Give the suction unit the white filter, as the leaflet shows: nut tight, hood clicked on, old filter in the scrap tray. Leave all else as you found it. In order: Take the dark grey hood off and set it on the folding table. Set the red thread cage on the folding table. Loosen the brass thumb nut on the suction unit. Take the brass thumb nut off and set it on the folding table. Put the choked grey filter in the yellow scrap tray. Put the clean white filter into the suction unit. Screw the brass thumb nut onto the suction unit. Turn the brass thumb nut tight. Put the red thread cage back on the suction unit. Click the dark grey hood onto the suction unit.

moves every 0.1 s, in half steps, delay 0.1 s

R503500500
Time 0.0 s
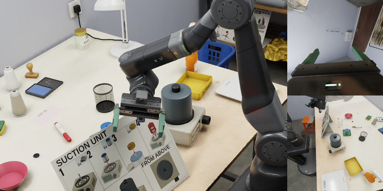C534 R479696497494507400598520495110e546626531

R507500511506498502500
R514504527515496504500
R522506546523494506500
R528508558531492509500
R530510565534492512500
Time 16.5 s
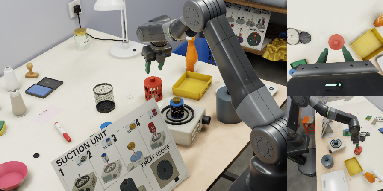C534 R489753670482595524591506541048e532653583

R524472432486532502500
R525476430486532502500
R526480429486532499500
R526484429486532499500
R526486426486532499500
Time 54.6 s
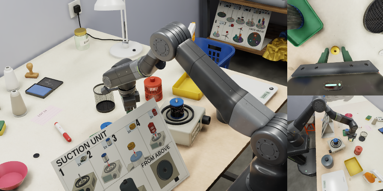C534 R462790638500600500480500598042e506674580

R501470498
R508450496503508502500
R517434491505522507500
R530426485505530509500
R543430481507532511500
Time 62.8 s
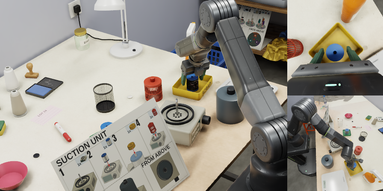C534 R528779689487594533593500537076e546663601

R497436495
R476434476498494499500
R449438454498490499500
R431452439498486499500
R424468432497484498500
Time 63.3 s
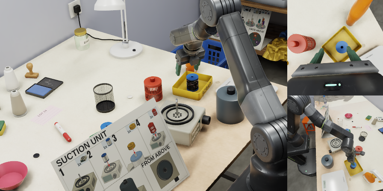C534 R521764683486594532591500542076e546655593

R422478428496482499500
R421482426497482500500
R421486426498482499500
R419488428497480498500
R419490428496480499500
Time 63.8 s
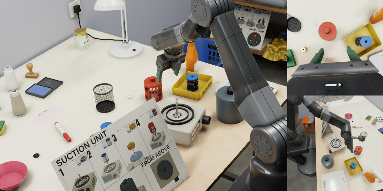C534 R499760663482595527583500557076e538648580

R421492426497480500500
R421494426498480499500
R419496428497480498500
R419498428497480498500
R421500426498480499500
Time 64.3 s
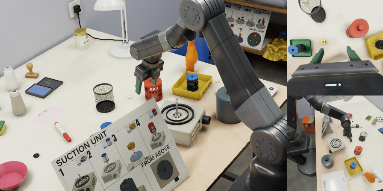C534 R477758644480596520570500571076e530646570

R421500426498482499500
R421504426498482499500
R421508429498480499500
R421510429497480498500
R424516429497482498500
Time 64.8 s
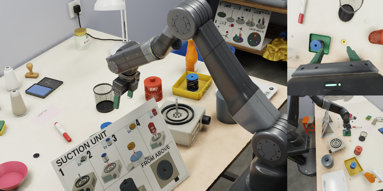C534 R456760624479596516556499583076e520647561

R427524431498482499500
R444532448497486500500
R465536467497492500500
R484524485
hold
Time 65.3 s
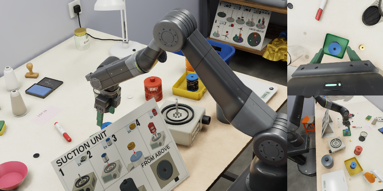C534 R441768610479597511546500589076e509653556

hold
hold
hold
hold
R504498501
hold
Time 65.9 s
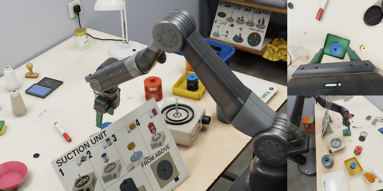C534 R440768610478597511546500589076e509654556

hold
hold
R504532498
R505562497
R504570498
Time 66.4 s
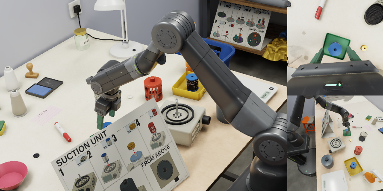C534 R441773610479597511546500589076e508655557

R503554500
R503530500
hold
hold
hold
hold
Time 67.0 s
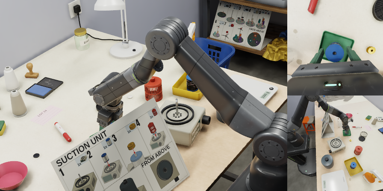C534 R441783610478597511546500589076e503660559

R500498500500500500460
R501498498500500500460
R501498498500500500460
R501498498500500500460
R502498501500500500460
R502498501502500501490
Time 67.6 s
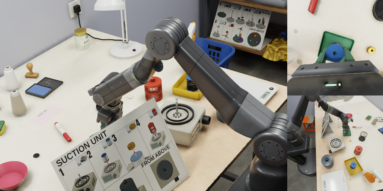C534 R441783610479597511546500589051e503661559

R503488500502500501490
R501466498500500500490
R511444509500502500500
R528428525500506500500
R547422537500510500500
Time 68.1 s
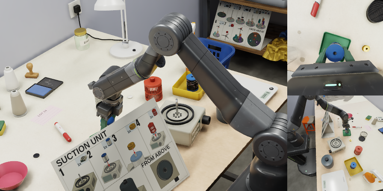C534 R444772612478597512548500588051e509654558

R564428541498512499500
R577436538498512499500
R583440533500514500500
R586442527501514498500
R589446520501514498500
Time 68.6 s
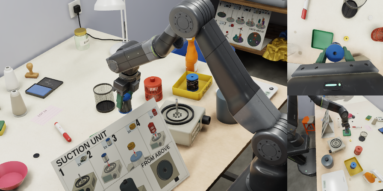C534 R461756622480597514557501582051e522645559

R594450514500514500500
R596452508500512500500
R597456501500512500500
R599460492501514498500
R599468482500512497500
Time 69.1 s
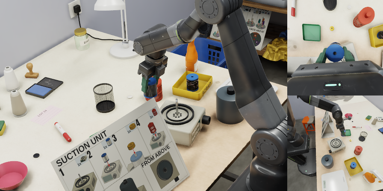C534 R487743625481597516567501574051e540633555

R598478471498510499500
R583496467500508500500
R558518469500506500500
R532524479
hold
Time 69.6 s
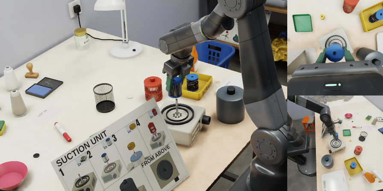C534 R508743618483597517572501569051e554626546

R502502497
hold
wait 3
R500498497
hold
hold
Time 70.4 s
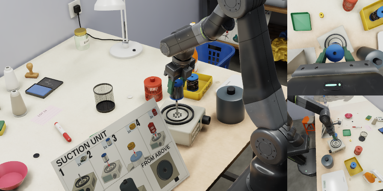C534 R508743617483597517572500569051e554626546

hold
R498512499
R498522499
R500526500
R501528498
R501544498
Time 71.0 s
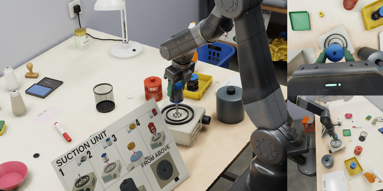C534 R508747617483597517572500569051e552627548

R501560498
R500558500
R500546500
R501534498
R502528497
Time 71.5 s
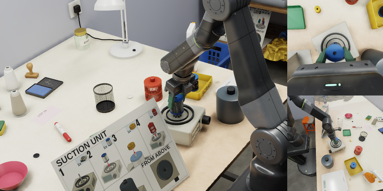C534 R508761617483597517572500569051e544632556

hold
R500504497
hold
hold
R501500498500500500519
hold
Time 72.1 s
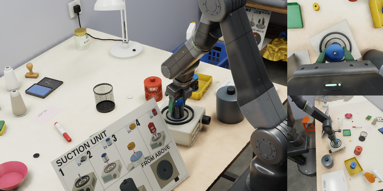C534 R508765617483597517572500569051e542633558

hold
hold
hold
hold
R500486500
R500466500
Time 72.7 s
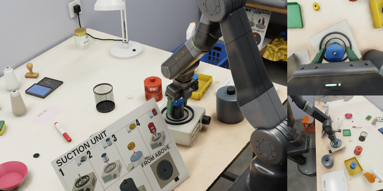C534 R508765617483597517572500569070e542633558

R501444498500500500478
R502428497
R490430502500492497500
R469448513501478493500
R450476524500468490500
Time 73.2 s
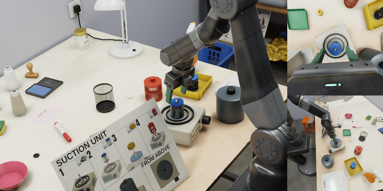C534 R507751618483597517571500571069e549628550

R439504528498466490500
R436524528498466490500
R435534530498466490500
R436536528499464492500
R439540528499464492500
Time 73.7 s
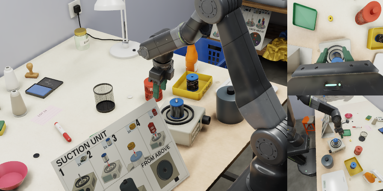C534 R491752625488599511545496589048e538636559

R440542527498464493500
R440546527498466493500
R442548528496466492500
R445550527496464492500
R447556524498464493500
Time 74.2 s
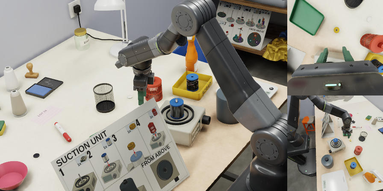C534 R474764633494600505513496599048e522650570

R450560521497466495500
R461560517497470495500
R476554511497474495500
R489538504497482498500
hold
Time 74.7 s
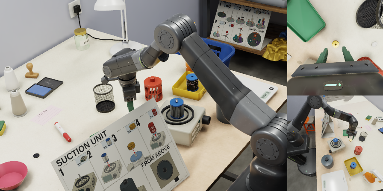C534 R463780638500600500482500598048e509668578

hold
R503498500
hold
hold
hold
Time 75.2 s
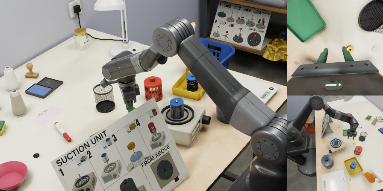C534 R462782638500600500479500598048e508670579

hold
hold
R502490510500502500500
R504482527500504500500
R507492549500506500500
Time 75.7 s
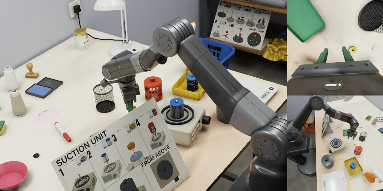C534 R462782639500600500480500598048e509670579

R507508565500508500500
R509524566500510500500
R506534553500508500500
R503538528
R501536508
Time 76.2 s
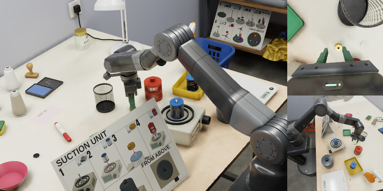C534 R464785655500600499487501599048e509680588

R501520498503500500500
hold
R500498497
hold
R501498498500500500460
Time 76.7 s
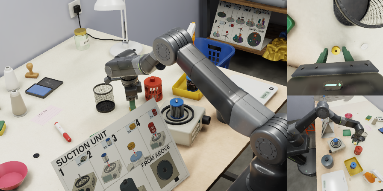C534 R464791656500600500487500599048e508684589

R501498498500500500460
R501498498500500500460
hold
R501498498500500500469
hold
R501496498
R501488498
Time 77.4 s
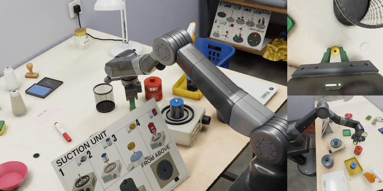C534 R464791656500600500487500599029e508684590

R502476497500498500500
R512452489500486500500
R522430479500472500500
R536422468502464501500
R545428459500462500500
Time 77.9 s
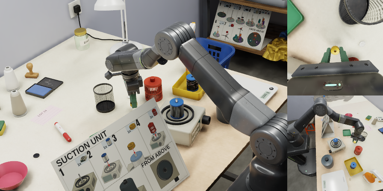C534 R467779653500600500473500596029e513671585

R552434454498460499500
R554438451498460499500
R557442448500462500500
R559444445500462500500
R561446446500462500500
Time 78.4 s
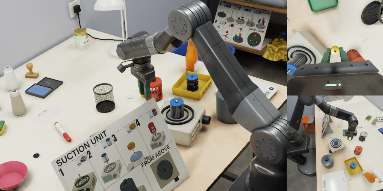C534 R480764642500600500443500582029e522654576

R562448445498462499500
R563450443498462499500
R565454442500462500500
R567462441500462500500
R567474441498462499500
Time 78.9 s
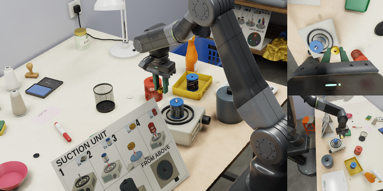C534 R497750627499600500418499557029e537638563

R550498453498468499500
R532520469500476500500
R517520485501486498500
hold
hold
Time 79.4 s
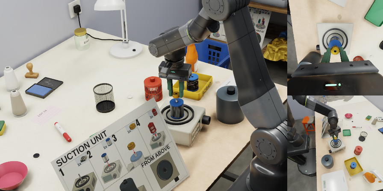C534 R509751617500600500406500534029e544632556

hold
R500508497
R501518496
R500522497
R501518498
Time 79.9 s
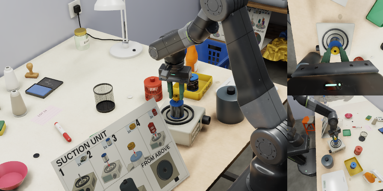C534 R509753617500600500406500534029e543632556

hold
hold
hold
R501500498500546500500
R501500498500592500500
R501500498500608500500
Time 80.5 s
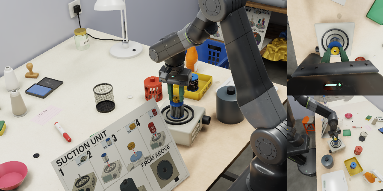C534 R509755617500600500411500546029e542633558

R502500497499608502500
R502500497499610502500
R502500497500610500500
R502500497500610500500
R502500497500610500500
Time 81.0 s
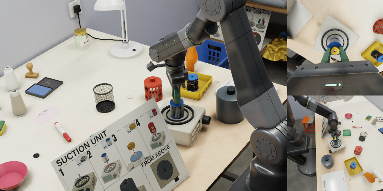C534 R509755617500600500493500600029e542633558

R502500497500610500500
R502500497500610500500
R501500496500610500500
R501500496500610500500
R501500496499610502500
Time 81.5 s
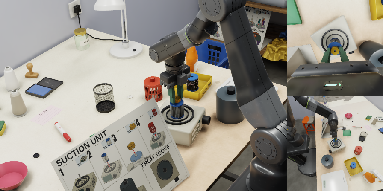C534 R509755617500600501587500548029e542633558

R501500496499610502500
R501500496500610500500
R501500496499610502500
R501500496499610502500
R501500496500610500500
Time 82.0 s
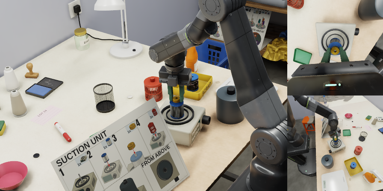C534 R509755617500600500591500459029e542633558

R501500496500610500500
R501500496499610502500
R501500496500610500500
R501500496500610500500
R500500497500610500500
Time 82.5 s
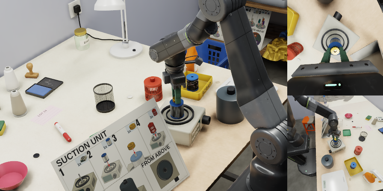C534 R509755617500600500511500401029e542633558

R500500497500602500500
R500500497500564500500
hold
hold
hold
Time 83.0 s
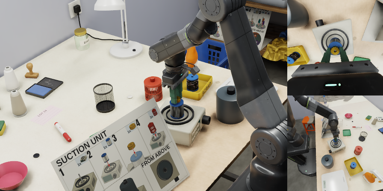C534 R509755617500600500445500417029e542633558

R500500497500500500510
R500500497500500500508
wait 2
R501500498
hold
R501498498502476501500
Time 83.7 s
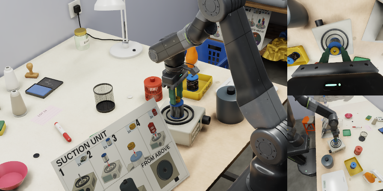C534 R509756617500600500445500417037e542634558

R501498498502432501500
R501498498500400500500
R501498498500390500500
R501498498500388500500
R501498498500390500500
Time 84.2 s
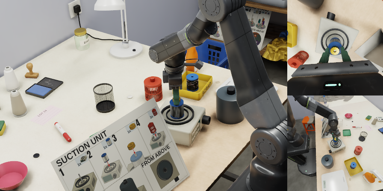C534 R509756617500600500506500400037e542633558

R501498498500390500500
R501498498500390500500
R501498498500388500500
R501498498500388500500
R501500498500390500500
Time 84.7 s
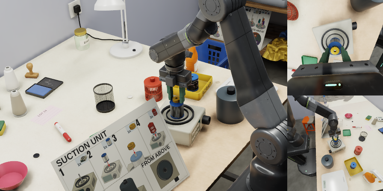C534 R509755617500600500589500455037e542633558

R501500498500390500500
R501498498500390500500
R501498498500390500500
R501498498500390500500
R501498498500388500500
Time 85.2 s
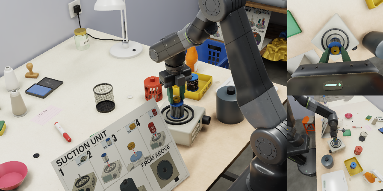C534 R509755617500600500584500554037e542633558

R501498498500388500500
R501498498500390500500
R501498498500390500500
R501498498502390501500
R501500498502390501500
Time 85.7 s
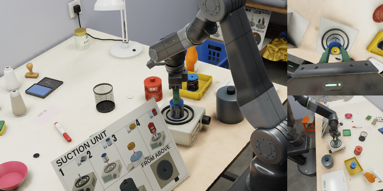C534 R509755617500600499495501600037e542633558

R501500498500390500500
R501498498500388500500
R501498498500388500500
R502498497502390501500
R501498498502390501500
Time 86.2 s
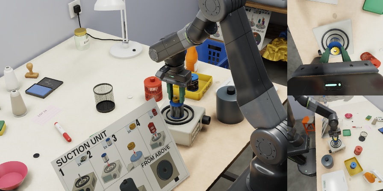C534 R509755617500600499411500546037e542633558

R501498498500390500500
R501498498500390500500
R501498498500414500500
R501498498500458500500
hold
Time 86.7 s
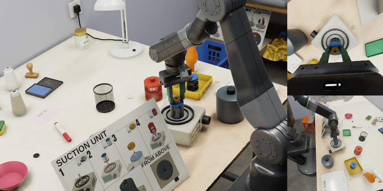C534 R509755617500600500413500450037e542633558

hold
R501500498502500501463
hold
hold
hold
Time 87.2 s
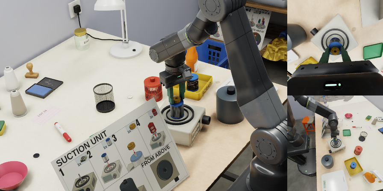C534 R509755617500600500414500449037e542633558

hold
hold
R501498498500526500500
R501498498500570500500
R501498498500600500500
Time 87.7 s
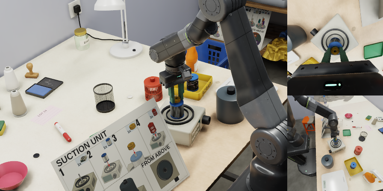C534 R509755617500600500410500455027e542633558

R501498498500608500500
R501498498500610500500
R501498498500612500500
R501498498500612500500
R501498498500610500500
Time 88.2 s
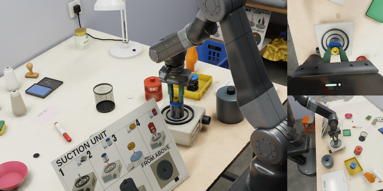C534 R509755617500600500414500551027e542633558

R502498497500610500500
R502498497500610500500
R502498497500612500500
R502498497500612500500
R502498497500610500500
